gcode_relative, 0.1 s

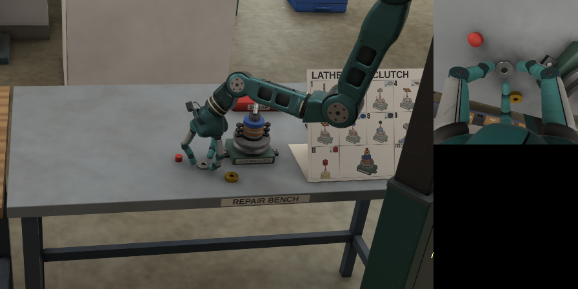R 430 164 23, 0 0 -100, -64 -76 0, 46, tips 0 -32 153, 27 16 152, -27 15 152. Base. Camera -626 1405 1087, 54 -66 -53, -73 -68 9

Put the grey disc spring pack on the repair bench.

G91 G1 X0.0 Y0.0 Z0.0 A0.0 B0.0 C0.0 S47.0
M100 (thumb) 0.0 1.1 -0.3
M100 (middle) 1.2 -0.4 -0.7
